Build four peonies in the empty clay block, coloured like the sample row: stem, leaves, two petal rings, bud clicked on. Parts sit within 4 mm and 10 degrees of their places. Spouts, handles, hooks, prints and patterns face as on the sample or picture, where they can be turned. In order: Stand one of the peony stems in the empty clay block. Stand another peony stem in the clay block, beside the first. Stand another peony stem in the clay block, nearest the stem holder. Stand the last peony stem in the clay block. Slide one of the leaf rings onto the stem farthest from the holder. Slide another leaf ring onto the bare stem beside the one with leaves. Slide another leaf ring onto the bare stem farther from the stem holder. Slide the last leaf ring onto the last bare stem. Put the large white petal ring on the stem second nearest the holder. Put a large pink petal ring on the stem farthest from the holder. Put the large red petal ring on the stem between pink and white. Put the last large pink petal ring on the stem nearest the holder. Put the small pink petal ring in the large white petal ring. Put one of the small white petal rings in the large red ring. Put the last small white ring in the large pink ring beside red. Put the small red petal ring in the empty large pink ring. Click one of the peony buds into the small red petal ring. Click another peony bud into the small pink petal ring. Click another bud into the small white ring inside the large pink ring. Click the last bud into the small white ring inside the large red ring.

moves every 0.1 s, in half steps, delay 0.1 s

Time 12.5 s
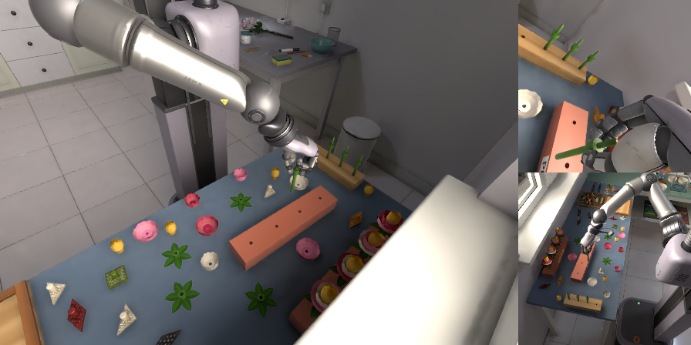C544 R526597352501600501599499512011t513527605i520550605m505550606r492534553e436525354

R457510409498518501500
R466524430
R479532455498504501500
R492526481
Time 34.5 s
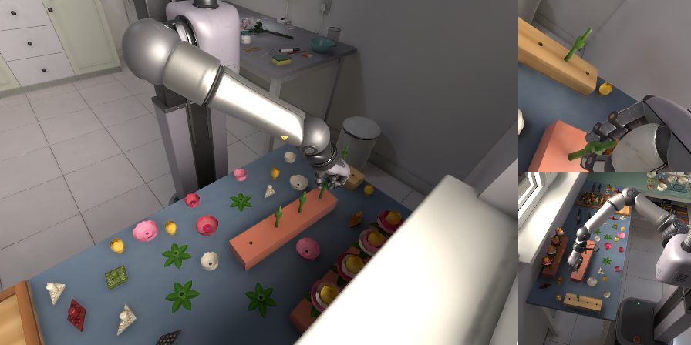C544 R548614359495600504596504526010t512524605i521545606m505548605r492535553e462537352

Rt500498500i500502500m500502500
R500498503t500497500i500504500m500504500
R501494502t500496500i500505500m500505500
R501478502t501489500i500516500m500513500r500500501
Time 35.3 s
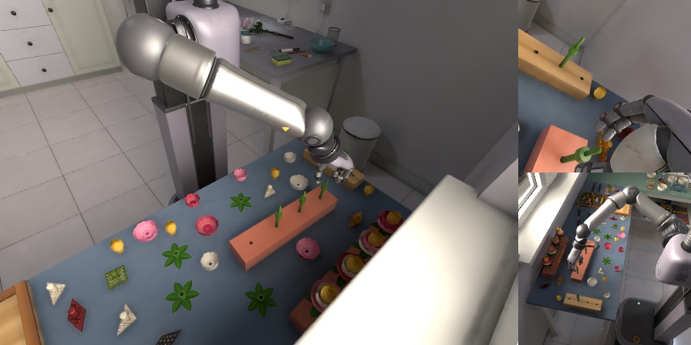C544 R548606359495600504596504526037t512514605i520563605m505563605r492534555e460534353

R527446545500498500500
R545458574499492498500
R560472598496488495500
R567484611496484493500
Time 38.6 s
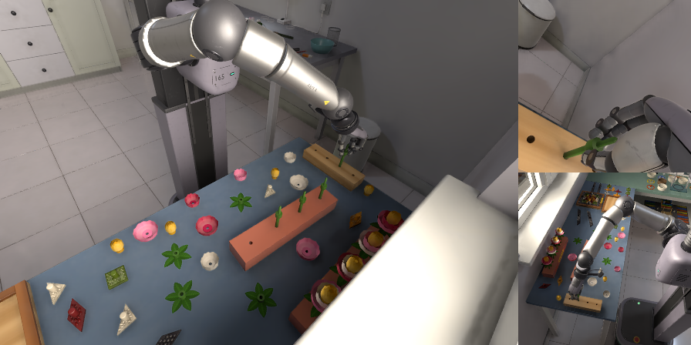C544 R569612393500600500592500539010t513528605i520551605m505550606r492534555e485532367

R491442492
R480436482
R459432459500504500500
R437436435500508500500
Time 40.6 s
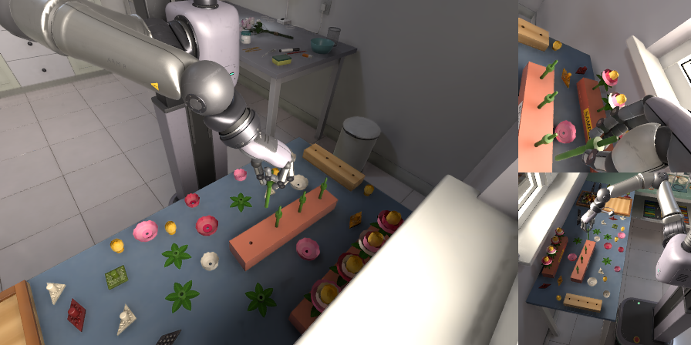C544 R507586328501600500599499489010t513528605i520551605m505550606r492534553e416528357

R479590478
R492570491
R499542498
R500518503500500500500
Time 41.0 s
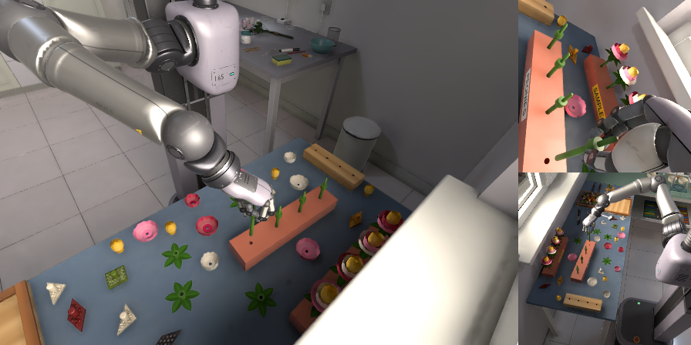C544 R503601323500600500599500488010t513528605i520551605m505550606r492534553e416534355

hold
hold
hold
hold
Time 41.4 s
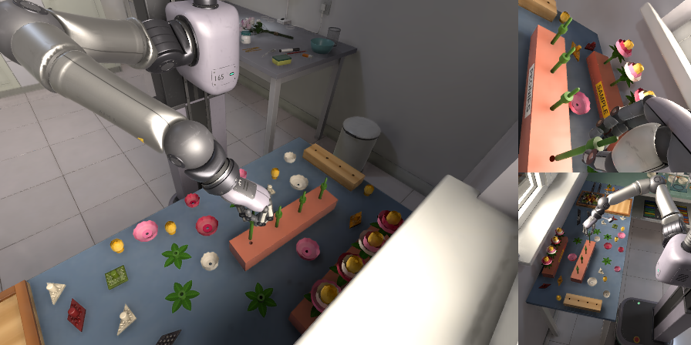C544 R503602324500600500599500488010t513528605i520551605m505550606r492534553e416534355

hold
hold
R504498502
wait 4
R501512502
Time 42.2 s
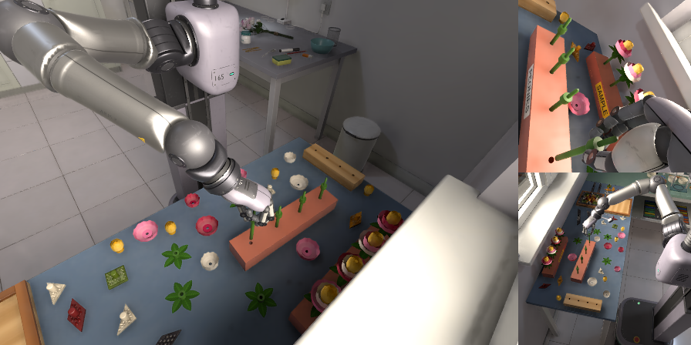C544 R503602323500600500599500488010t513528605i520551605m505550606r492534553e417534354

R501524502
R501524502
R501516502
R501510502
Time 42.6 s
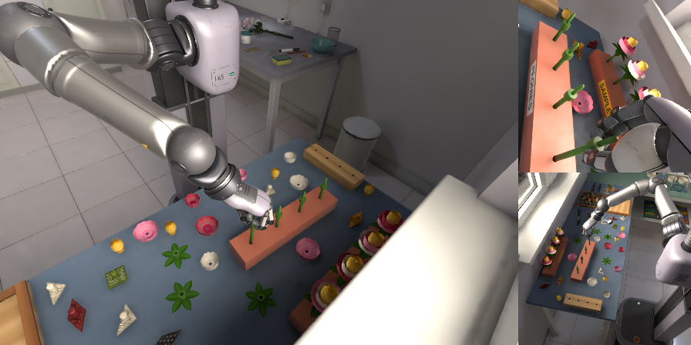C544 R503606323500600500599500488010t513528605i520551605m505550606r492534553e417535354

R500510503
hold
hold
hold
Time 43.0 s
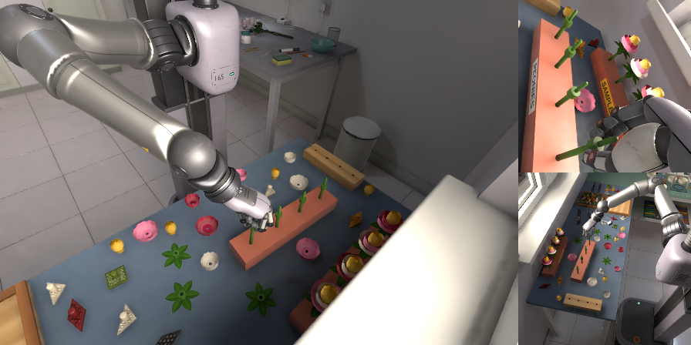C544 R503607323500600500599500488010t513528605i520551605m505550606r492534553e418535354

hold
R498502501499500496500
R497506503498500494500
R495516504
R497522503
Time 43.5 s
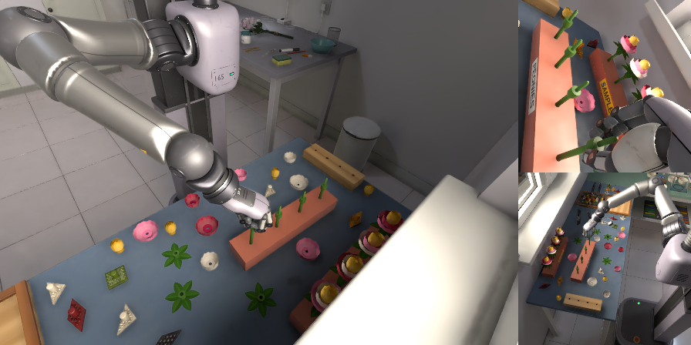C544 R503608324503600499599497488010t513528605i520551605m505550606r492534553e416537354

R500526503
R501526502
R501520502
R501512502
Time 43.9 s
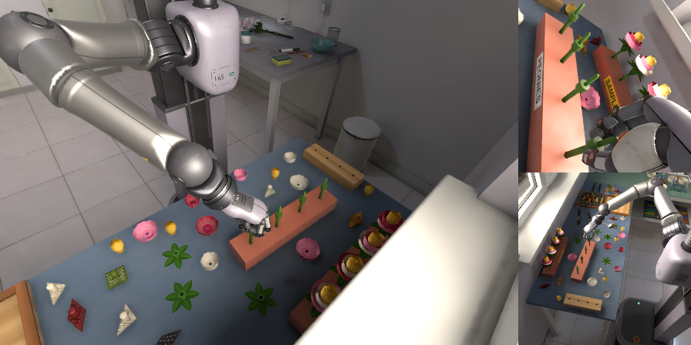C544 R503613324503600499599497488010t513528605i520551605m505550606r492534553e417538353

hold
hold
hold
R501500502t500503499i500499500r500500499
Rt500501500m500499500r500500499
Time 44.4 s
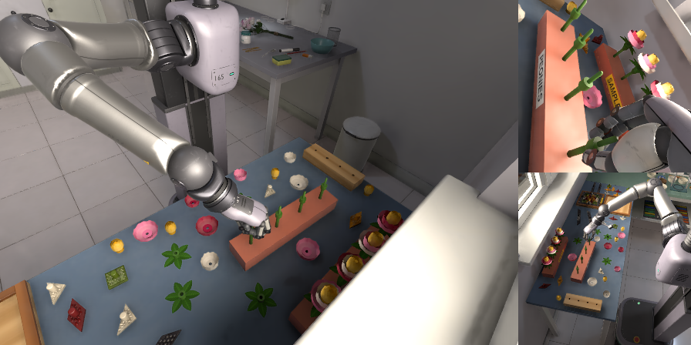C544 R503614324503600499599497488010t513528605i520551605m505550606r492534553e418538353

Rt500499500i500501500m500501500r500500501
Rt500498500i500502500m500502500r500500501
Rt500497500i500504500m500504500
R500494503t500495500i500505500m500505500
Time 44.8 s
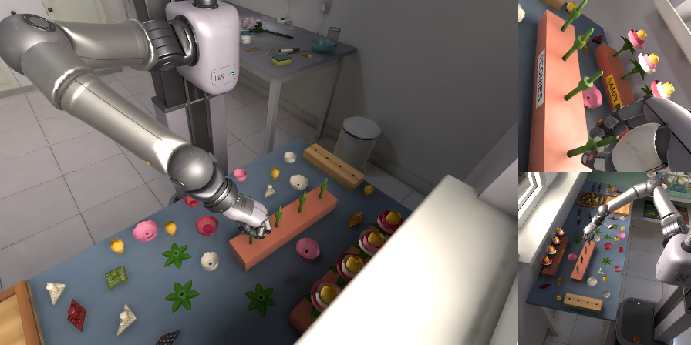C544 R503614324503600499599497488013t512527605i520553605m505552606r492534554e418538353

R500476503t500492500i500506500m500508500r500500501
R500458503
R501442502r500500501
R496438498m500501500r500500501
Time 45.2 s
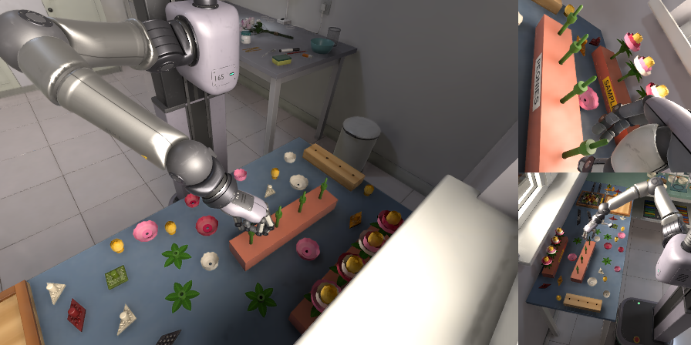C544 R502608324503600499599497488028t512519605i520559606m505560606r492534554e416536354

R480450485
R459472469500502500500
R441496456500514500500
R429516447501528502500e455530514
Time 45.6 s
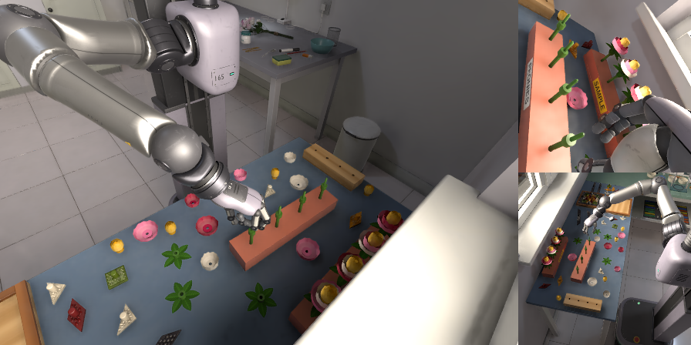C544 R497602319503600499599497486029t512519605i520559606m505560606r492534555e411537356

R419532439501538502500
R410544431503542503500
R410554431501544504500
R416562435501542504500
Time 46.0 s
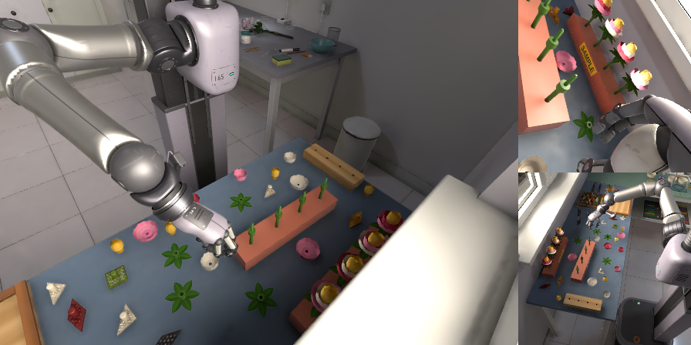C544 R482609308501600500593499463029t512519605i520559606m505560606r492534555e404543358

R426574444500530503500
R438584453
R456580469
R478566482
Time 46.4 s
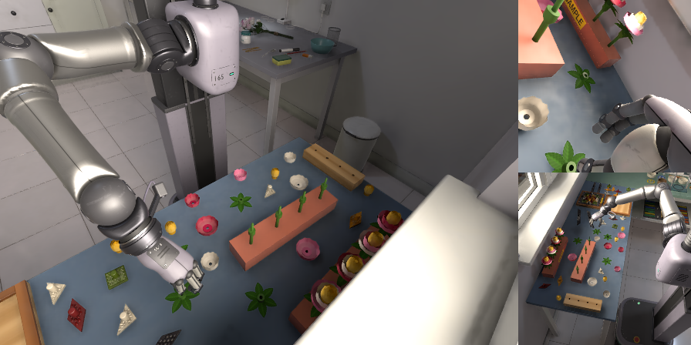C544 R470623299500600500587500451029t512519605i520559606m505560606r492534555e403548358

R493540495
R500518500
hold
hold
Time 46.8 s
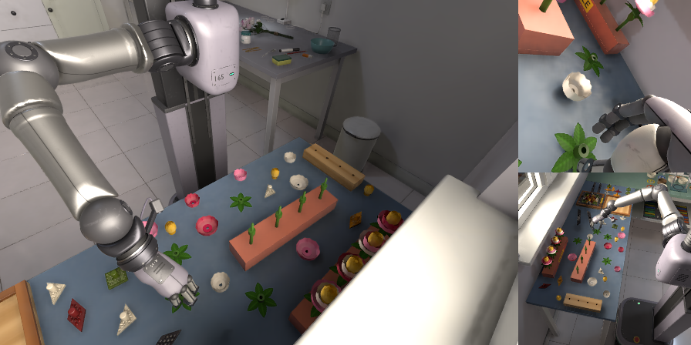C544 R469628298500600500587500451029t512519605i520559606m505560606r492534555e405549356

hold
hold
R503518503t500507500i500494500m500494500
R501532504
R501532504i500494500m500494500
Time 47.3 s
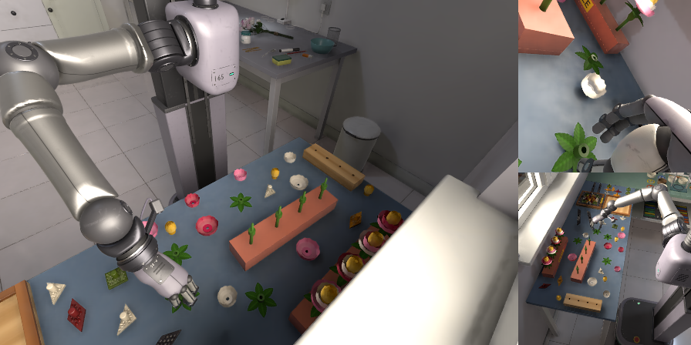C544 R469630298500600500587500451023t512521605i520557606m505557606r492534555e406550356

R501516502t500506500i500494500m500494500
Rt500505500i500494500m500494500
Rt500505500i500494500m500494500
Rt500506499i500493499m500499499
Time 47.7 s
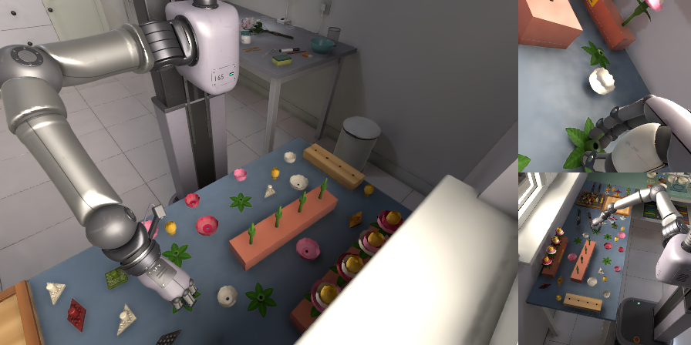C544 R470633298500600500587500451011t512527605i520551606m505551606r492534555e407550355

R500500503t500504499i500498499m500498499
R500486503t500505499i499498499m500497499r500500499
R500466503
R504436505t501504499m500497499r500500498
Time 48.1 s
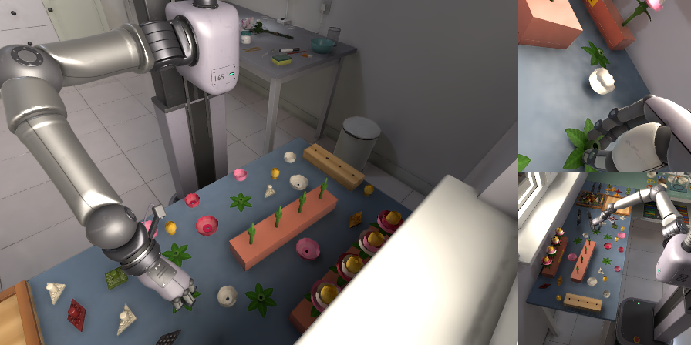C544 R469632298500600500587500451008t512529605i521548606m505550606r492534555e406550355

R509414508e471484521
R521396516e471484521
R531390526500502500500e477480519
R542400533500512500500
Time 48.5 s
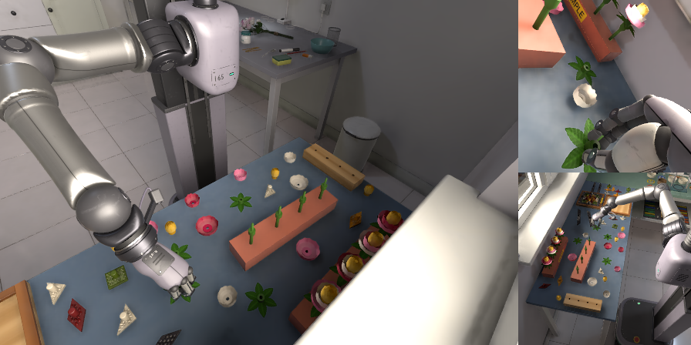C544 R472617300500600500587500451008t513529605i520549606m505549606r492534553e401546359

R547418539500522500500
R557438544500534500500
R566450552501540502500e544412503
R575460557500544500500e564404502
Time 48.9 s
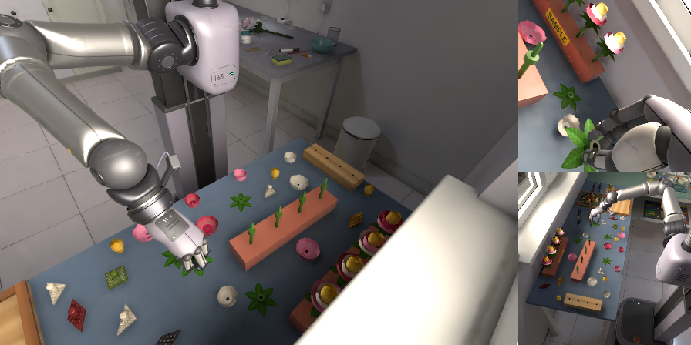C544 R479605305500600500581500442008t513529605i520549606m505549606r492534553e402539360

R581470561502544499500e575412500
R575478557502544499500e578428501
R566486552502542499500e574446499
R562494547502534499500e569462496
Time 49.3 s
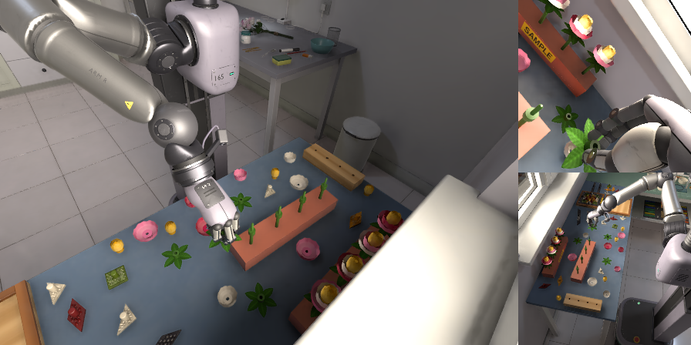C544 R491599315499600500564500423008t513529605i520549606m505549606r492534553e414524361

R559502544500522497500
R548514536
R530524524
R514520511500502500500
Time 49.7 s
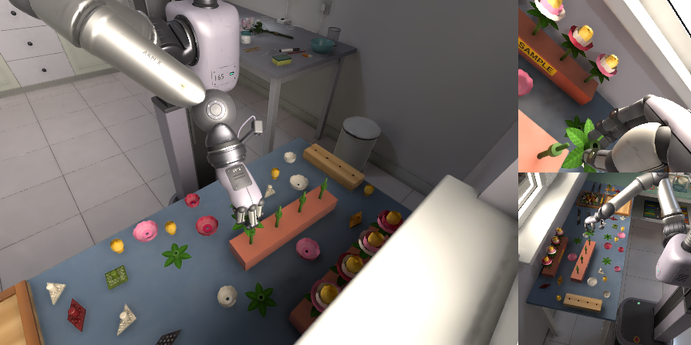C544 R501599322500600500551500414008t513529605i520549606m505549606r492534553e425518360

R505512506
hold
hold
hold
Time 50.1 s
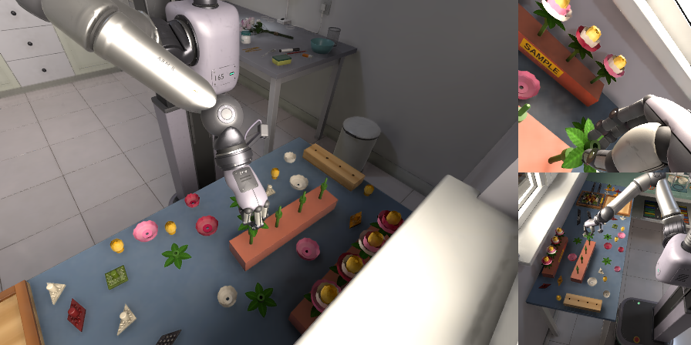C544 R503602324500600500551500414008t513529605i520549606m505549606r492534553e428519359

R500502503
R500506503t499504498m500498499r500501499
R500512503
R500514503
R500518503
